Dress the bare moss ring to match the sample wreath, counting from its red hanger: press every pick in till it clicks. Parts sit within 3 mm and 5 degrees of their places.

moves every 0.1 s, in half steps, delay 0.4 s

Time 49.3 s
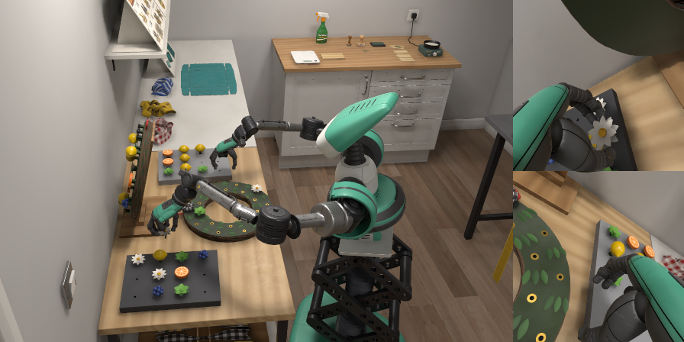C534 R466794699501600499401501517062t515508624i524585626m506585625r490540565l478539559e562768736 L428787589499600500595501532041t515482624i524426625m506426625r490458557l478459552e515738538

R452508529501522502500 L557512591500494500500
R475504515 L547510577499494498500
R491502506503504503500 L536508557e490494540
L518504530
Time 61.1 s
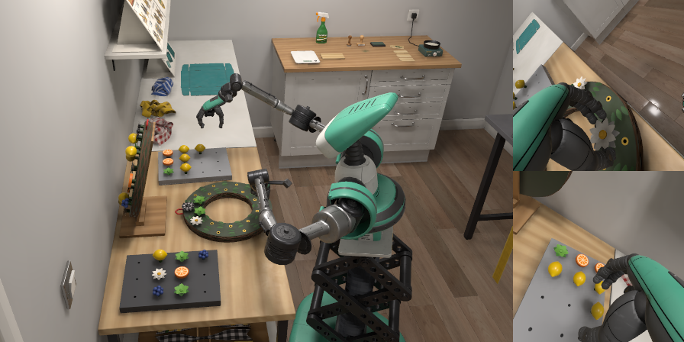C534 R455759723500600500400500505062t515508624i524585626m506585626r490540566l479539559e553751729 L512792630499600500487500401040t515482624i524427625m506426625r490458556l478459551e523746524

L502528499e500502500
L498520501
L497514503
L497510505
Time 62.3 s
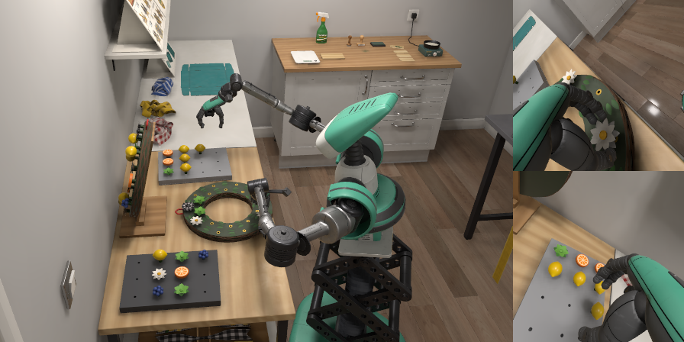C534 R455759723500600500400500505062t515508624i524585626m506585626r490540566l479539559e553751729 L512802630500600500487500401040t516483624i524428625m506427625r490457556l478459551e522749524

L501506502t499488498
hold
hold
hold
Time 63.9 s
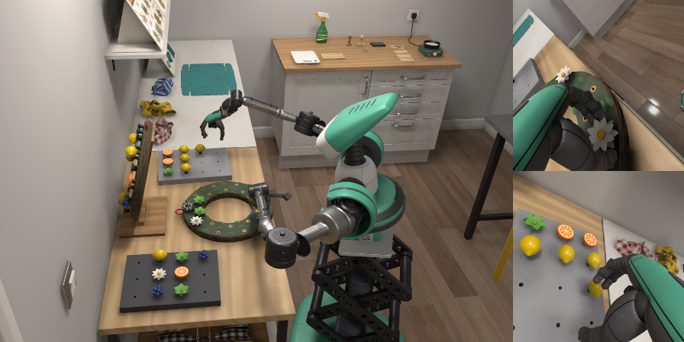C534 R456782736500600500405500532062t515508624i524585626m506585626r490540566l479539559e559761735 L513806630500600500487500401042t516485624i524428625m506427625r490457556l478459551e522750524

L502444499
L498432499500498500500t499500500i500496500m500497500r500501502l500501503
L474438488501492502500t500498500r500502506e509478496
L448454474499486504500i500497500m500498500r500501505l501503504
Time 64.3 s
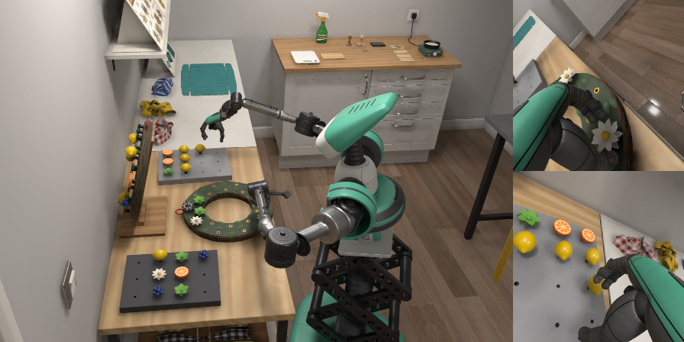C534 R456783737500600500406500533062t515508624i524585626m506585626r490540566l479539559e559761735 L512802630500600500487500401048t516488624i524425625m506424625r490457556l478459551e522749524

L432468462500484506500r500501503l501501505
L431474456500484508500t500499500r500502503
L442482459500486508500r500502503
L458490468500488506500r500501503l500500502
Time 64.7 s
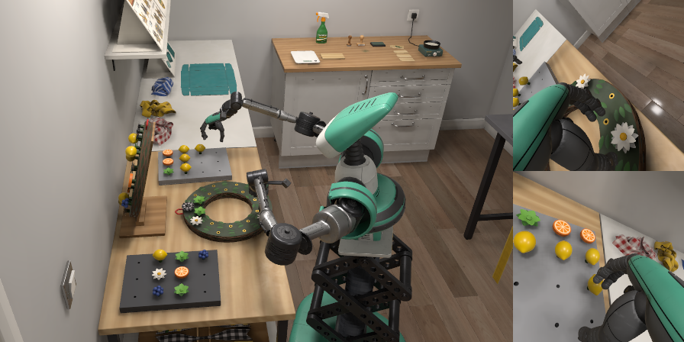C534 R456783737500600500406500533062t515508624i524585626m506585626r490540566l479539559e559761735 L507790628498600500493500400051t515487624i524421625m506421625r490459560l478460554e524745522

L478496481
Lr500499502
hold
hold
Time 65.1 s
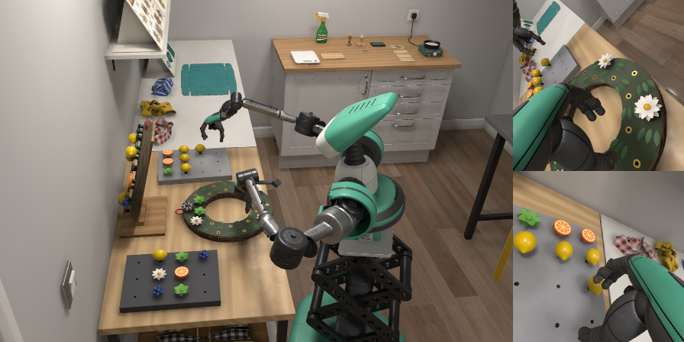C534 R456783737500600500405500533062t515508624i524585626m506585626r490540566l479539559e559761735 L495786620493600500503500400051t515486624i524421625m506421625r490461564l479461559e528746518

R502492499e498506494 L502492501e498508501
R502474499501500502500e493510483 L504478499e493524504
R502458499e488502470 L502462499501500502500e492530508
R502454499e486492462 L501458498e493528514
R502466499e488488462 L500464500e494526518
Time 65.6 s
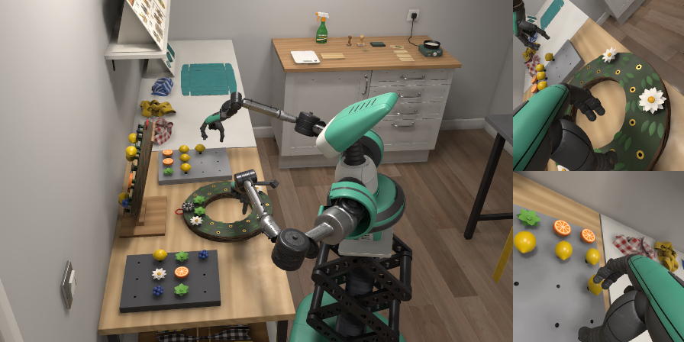C534 R456783737500600500406500533062t515508624i524585626m506585626r490540566l479539559e559762734 L494786619493600500503500400051t515486624i524421625m506421625r490460566l478461560e528747518

R500488500499500498500e486500464 L500482500499500498500e493538522
R498504501e490510476 L498498501e494540518
Re493512489 Le495526512
hold
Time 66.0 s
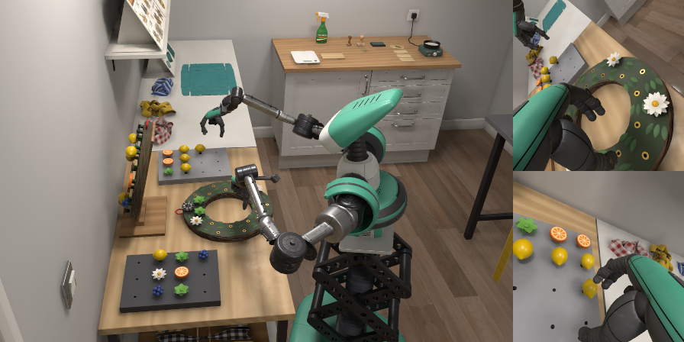C534 R456774737499600500405499533062t515508624i524585626m506585626r490540566l479539559e556761728 L494778619492600500503501400051t515486624i524421625m506421625r490460566l478461560e527753520

hold
hold
B501498504
B505491516
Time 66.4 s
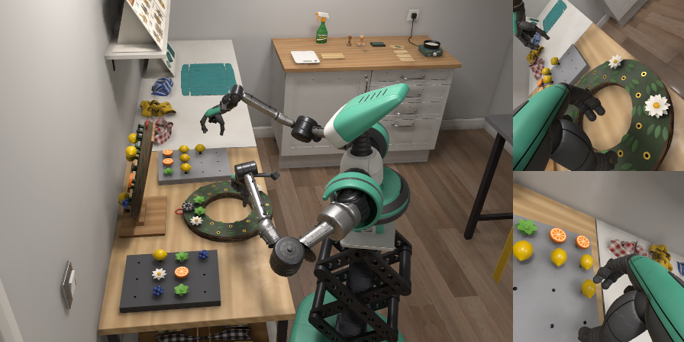C534 R456774737500600500405500533062t515508624i524585626m506585626r490540566l479539559e555762725 L494777619493600500503500400051t515486624i524421625m506421625r490460566l478461560e526758523

B511480532
L497500505 B517470548
B521463560
B524459569
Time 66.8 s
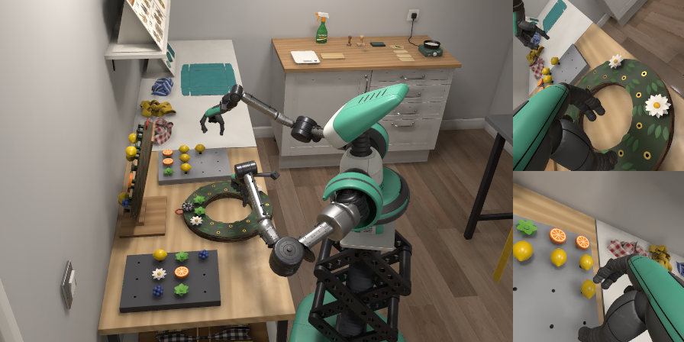C534 R455773736500600500405500532062t515508624i524585626m506585626r490540566l479539559e553762725 L494777619492600500504500400051t515486624i524421625m506421625r490460566l478461560e527758523

B525457572
B524459571
B521463564
B518469552
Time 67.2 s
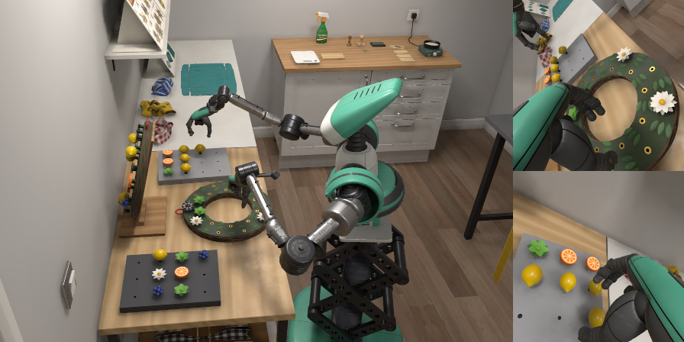C534 R436774727500600500402500518062t515508624i524585626m506585626r490540566l479539559e532762731 L491777617492600499518500402051t515486624i524421625m506421625r490460566l478461560e540758527

B512477537
B506488520
hold
hold
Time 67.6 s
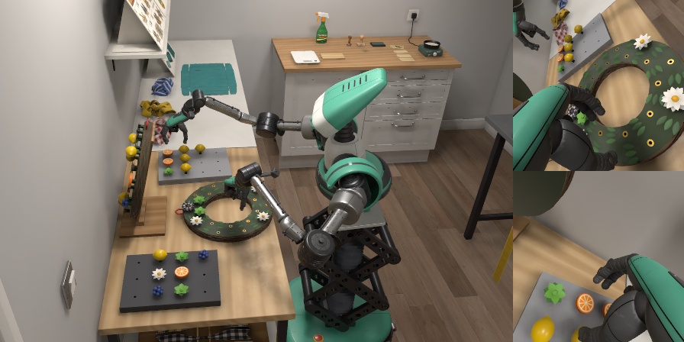C534 R413774711500600500400500499062t515508624i524585626m506585626r490540566l479539559e508762732 L489777613493600498537500407051t515486624i524421625m506421625r490460566l478461560e553758533

hold
hold
hold
hold
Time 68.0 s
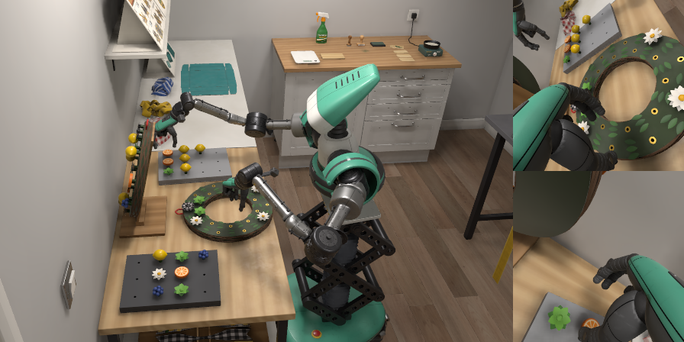C534 R407774705500600500400500494062t515508624i524585626m506585626r490540566l479539559e504762732 L488777612493600497541500409051t515486624i524421625m506421625r490460566l478461560e555758535

hold
hold
hold
hold
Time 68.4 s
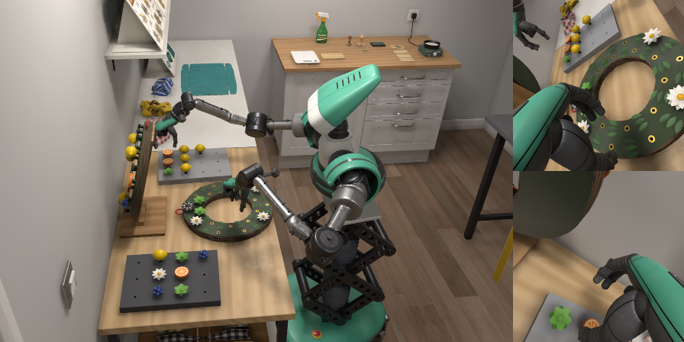C534 R407774706500600500400500494062t515508624i524585626m506585626r490540566l479539559e504762732 L488777612493600497541500409051t515486624i524421625m506421625r490460566l478461560e555758535

R497510519500502500500 L489504482500496500500t500504500i499496500m500496500
R492522541500506500500 L477508460499492498500t500506500i499494500m500494500
R487536568500510500500 L464514435499488498500
R483544585500512500500 L456518419499486498500i500497500
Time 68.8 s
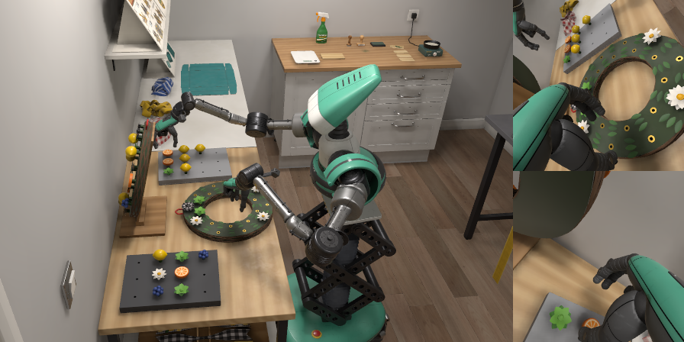C534 R408774705500600500400500494062t515508624i524585626m506585626r490540566l479539559e504762732 L488777612493600497541500409051t515486624i524421625m506421625r490460566l478461560e555758535

R481550594500512500500 L449520410501482498500
R481550594500512500500 L449520408501482498500
R481550594500512500500 L449520408501482498500
R483550591500514500500 L449520408499482498500
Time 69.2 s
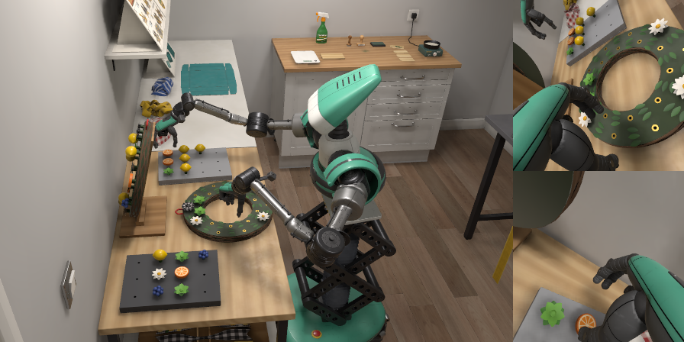C534 R406779715500600500400500499062t515508624i524585626m506585626r490540566l479539559e506764736 L483779602494600497547500412061t515492624i523415625m507415625r490460566l478461560e558758533

R486542574501512502500 L449520408500482500500
R490530550 L449520408500484500500
R496516526502502501500 L451520407500484500500e483498507
L449520408499482498500e478496510
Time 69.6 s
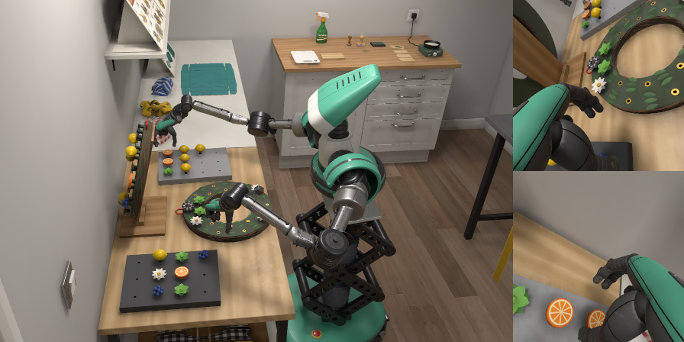C534 R402790735501600499400501507062t515508624i524585626m506585626r490540566l479539559e507764739 L472783584497600498558500418062t515492624i523415625m506415625r490460566l478461560e559759533

L449520408501482498500
L449520410502482499500
L449520410500482500500
R500500500 L450518412500482500500
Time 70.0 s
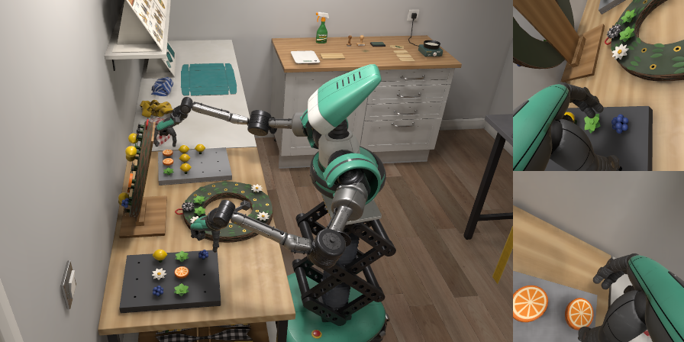C534 R400795744500600500401500511062t515508624i524585626m506585626r490540566l479539559e507764739 L461788565498600498567500426062t515492624i523415625m506415625r490460566l478461560e556759535

L460516426500486500500
L471512446500490500500
L485504473498494501500
L494498491
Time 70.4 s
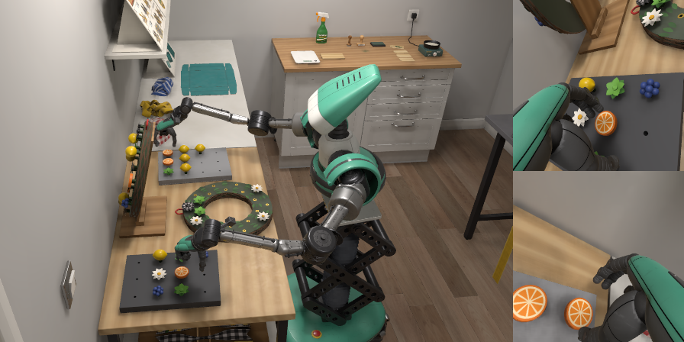C534 R400795744500600500401500511062t515508624i524585626m506585626r490540566l479539559e507764739 L450792546500600500576500435062t515492624i523415625m506415625r490460566l478461560e547759540

hold
hold
L496524499
L493548496
